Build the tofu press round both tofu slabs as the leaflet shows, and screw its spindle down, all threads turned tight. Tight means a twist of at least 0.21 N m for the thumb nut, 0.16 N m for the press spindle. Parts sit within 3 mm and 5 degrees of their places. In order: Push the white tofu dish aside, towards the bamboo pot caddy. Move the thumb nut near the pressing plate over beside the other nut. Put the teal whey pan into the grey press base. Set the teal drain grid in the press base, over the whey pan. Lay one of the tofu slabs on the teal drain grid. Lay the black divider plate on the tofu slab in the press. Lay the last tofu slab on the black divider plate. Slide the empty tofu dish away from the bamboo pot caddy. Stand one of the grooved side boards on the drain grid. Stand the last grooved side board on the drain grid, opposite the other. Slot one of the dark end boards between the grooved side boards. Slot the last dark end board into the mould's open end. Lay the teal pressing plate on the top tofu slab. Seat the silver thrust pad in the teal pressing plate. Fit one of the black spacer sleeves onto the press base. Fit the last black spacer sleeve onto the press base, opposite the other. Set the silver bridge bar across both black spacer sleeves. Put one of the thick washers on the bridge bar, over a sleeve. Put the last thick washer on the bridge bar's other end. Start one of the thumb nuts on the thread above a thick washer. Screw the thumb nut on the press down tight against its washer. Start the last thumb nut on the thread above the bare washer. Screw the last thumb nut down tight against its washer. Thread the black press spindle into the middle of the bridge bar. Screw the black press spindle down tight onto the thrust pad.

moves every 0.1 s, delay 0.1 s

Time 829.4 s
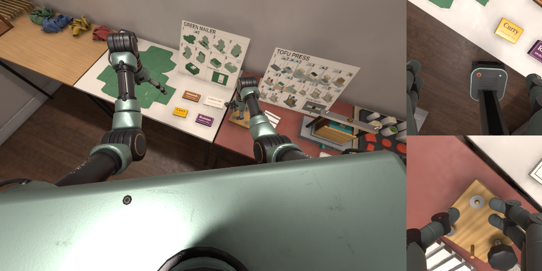C567 R548688365500600499468500595036t500473645i512526646m488526647e556615287 L438641363500600500599500511126t500575645i512426647m488426647e444606287

R501516500
R501519499
R500516499501499500500
R500510499
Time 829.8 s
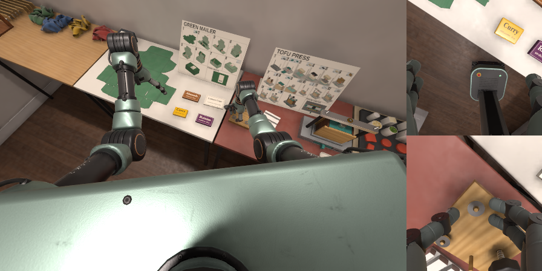C567 R548696365500600500467500594036t500473645i512526646m488526647e556614289 L438641363500600500599500511126t500575645i512426647m488426647e444606287

R500504498
hold
hold
Rt500505500i500496500m500495500
R500500499
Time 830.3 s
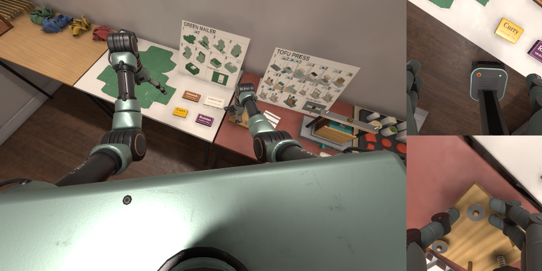C567 R548697365500600500467500594035t500473645i512526646m488525647e556614289 L438641363500600500599500511126t500575645i512426647m488426647e444606287

Ri500496500m500495500
Rt500505500i500496500m500495500
Rt500505500i500496500m500495500
Ri500496500m500495500
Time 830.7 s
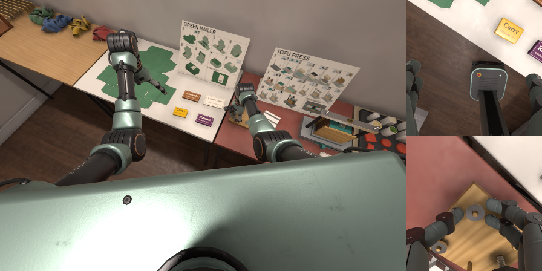C567 R548697365500600500467500594023t500480645i512521646m488519647e556614289 L438641363500600500599500511126t500575645i512426647m488426647e444606287

Rt500505500i500496500m500495500
Rt500505500i500496500m500495500
Rt500502500i500496500m500495500
Ri500499499m500498499
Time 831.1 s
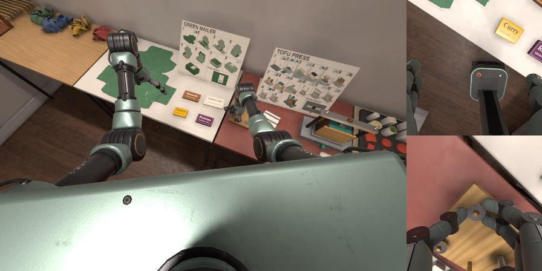C567 R548697365500600500467500594017t500483646i512518647m488516647e556614290 L438641363500600500599500511126t500575645i512426647m488426647e444606287

Rt500505498i500497499m500496499
Rt500509496i500494498m500494497
Rt500510496i500493498m500493497
hold
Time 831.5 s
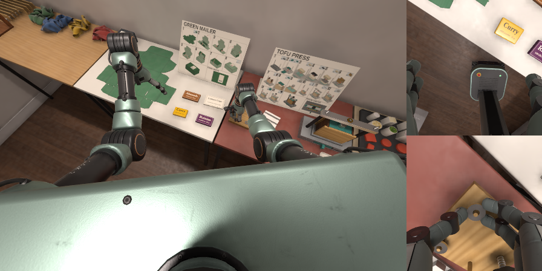C567 R548698365500600500467500594014t500485645i512517646m488514646e556614290 L438641363500600500599500511126t500575645i512426647m488426647e444606287

Ri500492497
hold
Rm500495499
hold
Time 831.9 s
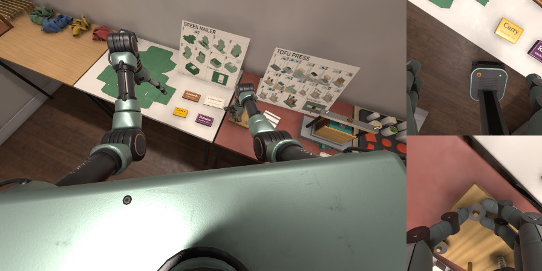C567 R548698365500600500467500594014t500485645i512517646m488514646e556614289 L438641363500600500599500511126t500575645i512426647m488426647e444606287

hold
hold
hold
hold
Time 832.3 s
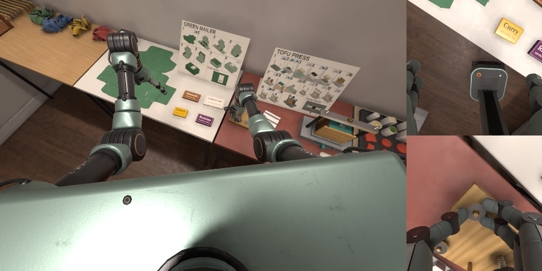C567 R548698365500600500467500594014t500485645i512517646m488514646e556614289 L438641363500600500599500511126t500575645i512426647m488426647e444606287

R500491498
R502482498
R510472499501501502500
R522465499501502504500
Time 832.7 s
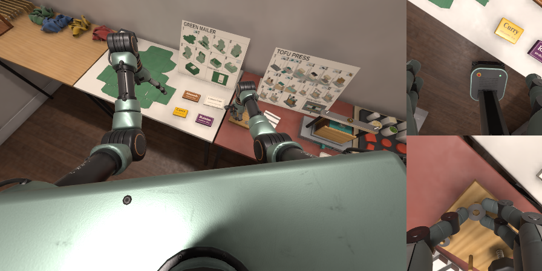C567 R550691365499600501467499594014t500485645i512517646m488514646e558615286 L438641363500600500599500511126t500575645i512426647m488426647e444606287

R537467498501502503500
R548473498500502501500
R554476497500502500500
R556477496501502499500
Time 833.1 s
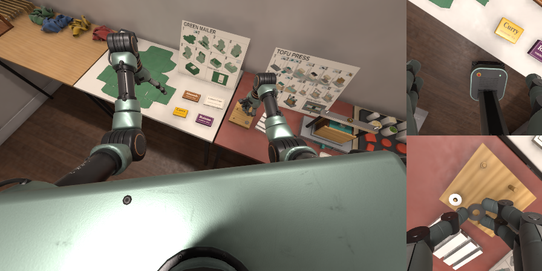C567 R569678365497600502470497595014t500485645i512517646m488514646e573616284 L438641363500600500599500511126t500575645i512426647m488426647e444606287

R555478494
R555476494500502499500
R554476493
R553476491500502500500
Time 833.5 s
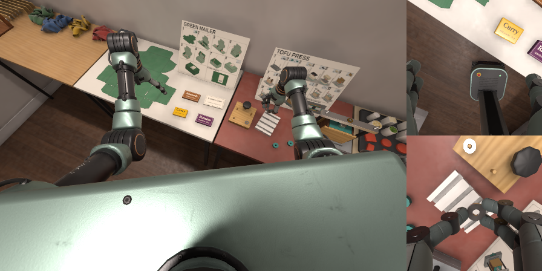C567 R592669363498600502473497596014t500485645i512517646m488514646e591612281 L438641363500600500599500511126t500575645i512426647m488426647e444606287

R553476489499503499500
R551476488498503499500
R551475487498503499500
R552474486499503499500
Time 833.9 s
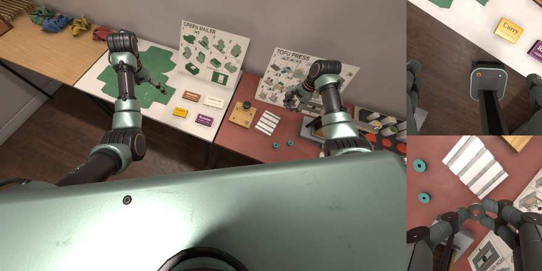C567 R615659358499600501477499597014t500485645i512517646m488514646e607603278 L438641363500600500599500511126t500575645i512426647m488426647e444606287

R551476485499504499500
R552477485499504499500
R553480485500505498500
R550486485501505497500
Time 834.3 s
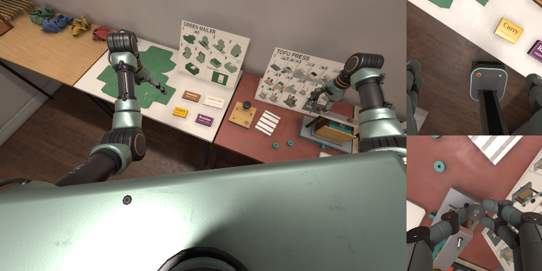C567 R638650352500600500483500599014t500485645i512517646m488514646e620591274 L438641363500600500599500511126t500575645i512426647m488426647e444606287

R542495488502504498500
R527504492503503501500
R512507495503502502500
R503506498502501501500
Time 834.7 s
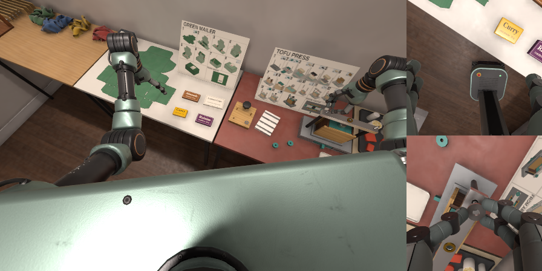C567 R652650349500600503488497599014t500485645i512517646m488514646e624586272 L438641363500600500599500511126t500575645i512426647m488426647e443606287

hold
hold
hold
hold
hold
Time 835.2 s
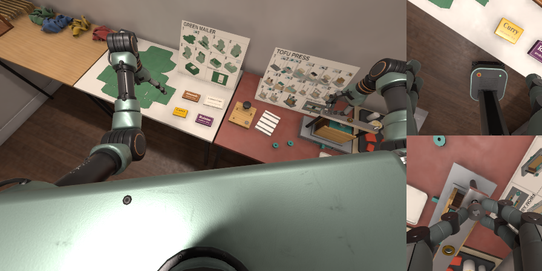C567 R652651349500600504488496599014t500485645i512517646m488514646e624587272 L438641363500600500599500511126t500575645i512426647m488426647e443606287

hold
R498498498
hold
R498498498
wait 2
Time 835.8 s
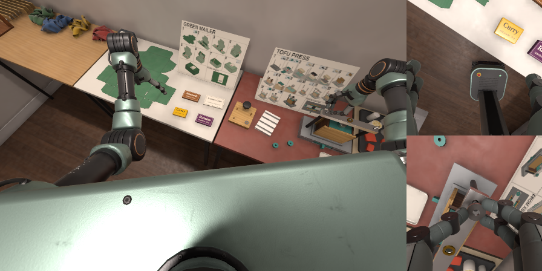C567 R652651349500600504488496599014t500485645i512517646m488514646e624586272 L438641363500600500599500511126t500575645i512426647m488426647e444605287

R499499498
R499501498
R500502498500500501500
R500503498
R499504498
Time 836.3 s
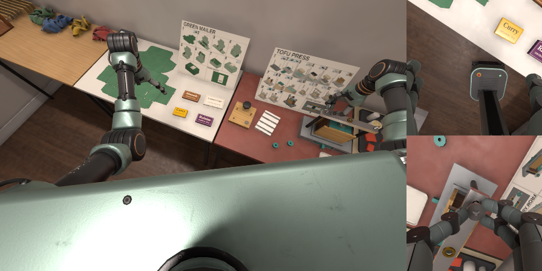C567 R652653349499600504488496599014t500485645i512517646m488514646e624587272 L438641363500600500599500511126t500575645i512426647m488426647e444606287

R498504499
R498504499
R499504498
R499504498
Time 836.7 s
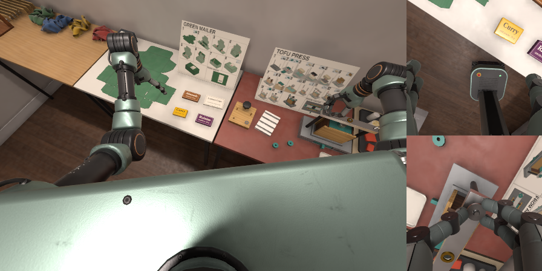C567 R652655349499600504488496599014t500485645i512517646m488514646e623588273 L438641363500600500599500511126t500575645i512426647m488426647e444605287

hold
hold
hold
Rt500504499i500496499m500497499
Rt500499500i500499500m500499500
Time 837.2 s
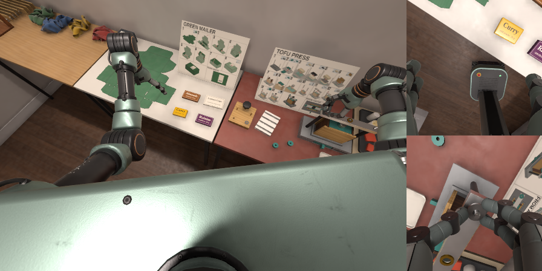C567 R652656349499600504488496599014t500485645i512517646m488514646e622588273 L438641363500600500599500511126t500575645i512426647m488426647e443606287

Rt500498500i500501500m500502500
Rt500497500i500503500m500503500
Rt500497500i500504500m500504500
Rt500492500i500509500m500510500
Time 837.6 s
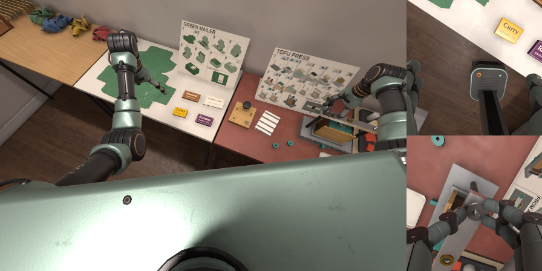C567 R652656349499600504488496599020t500482645i512520646m488517647e622588273 L438641363500600500599500511126t500575645i512426647m488426647e444606287

Rt500492500i500507500
Rt500493500i500504500
hold
hold
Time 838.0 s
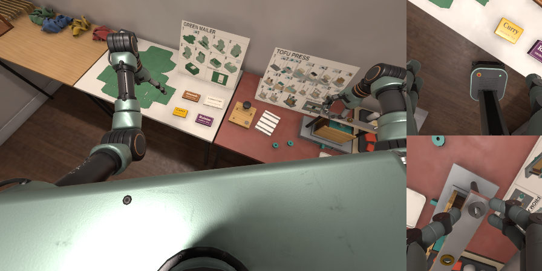C567 R652656349499600504488496599036t500473645i512526646m488526647e622588273 L438641363500600500599500511126t500575645i512426647m488426647e444606287

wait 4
R499495498
R499488498
R496480499499498500500
R492476499498495499500
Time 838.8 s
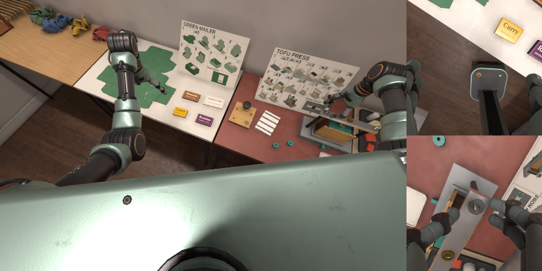C567 R651652349499600503487497599036t500473645i512526646m488526647e624587272 L438641363500600500599500511126t500575645i512426647m488426647e443606287

R480484502497491499500
R462501507497488500500
R450516510498488500500
R448522510499489501500
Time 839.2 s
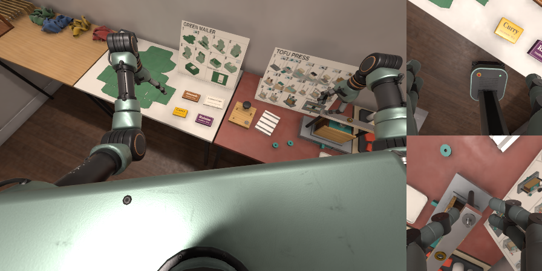C567 R637651352500600499471501596036t500473645i512526646m488526647e619592275 L438641363500600500599500511126t500575645i512426647m488426647e443605287

R450524509499492502500
R450526508500494502500
R450526506500495501500
R450525505500495501500
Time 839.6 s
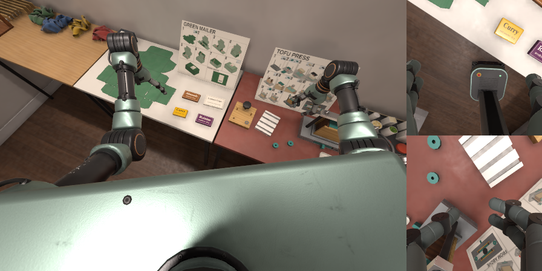C567 R616663356497600498461501592036t500473645i512526646m488526647e606603277 L438641363500600500599500511126t500575645i512426647m488426647e444606287

R450523504501495502500
R448523502501495502500
R448522500501495501500
R446521499501495501500
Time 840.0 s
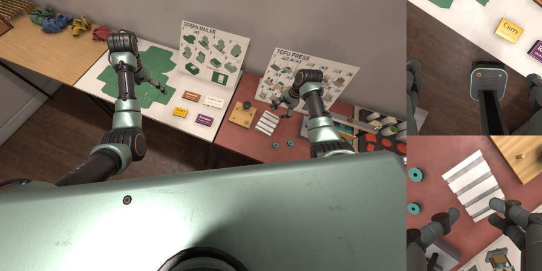C567 R594674357495600499454499589036t500473645i512526646m488526647e592612278 L438641363500600500599500511126t500575645i512426647m488426647e444606287

R446519498500495501500
R446519497500495500500
R454518496501495499500
R464516496501495498500
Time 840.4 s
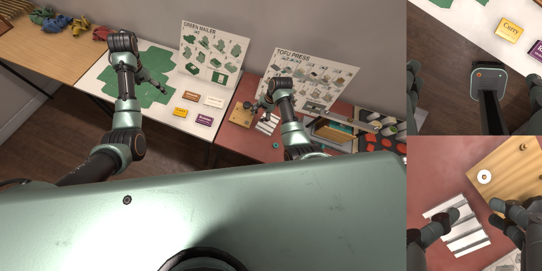C567 R572683357495600499448499585036t500473645i512526646m488526647e576618278 L438641363500600500599500511126t500575645i512426647m488426647e444606287

R478512497501496497500
R490507498501498496500
R498504498501499497500
R500501498501499499500
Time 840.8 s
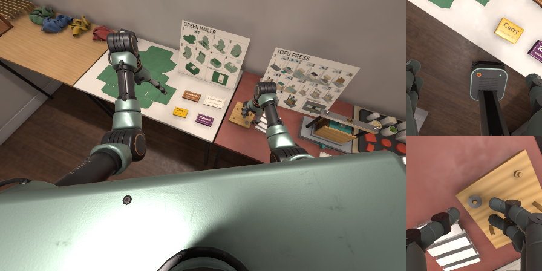C567 R566687356500600500444500583036t500473645i512526646m488526647e569620277 L438641363500600500599500511126t500575645i512426647m488426647e444606287

hold
R500499499
hold
hold
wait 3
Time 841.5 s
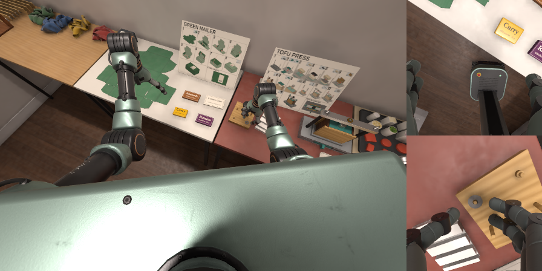C567 R566687356500600500444500583036t500473645i512526646m488526647e569620277 L438641363500600500599500511126t500575645i512426647m488426647e444606287

R500499499
hold
R500499499
hold
R500499499
R500500499
R500505499
R500510499
R500516499
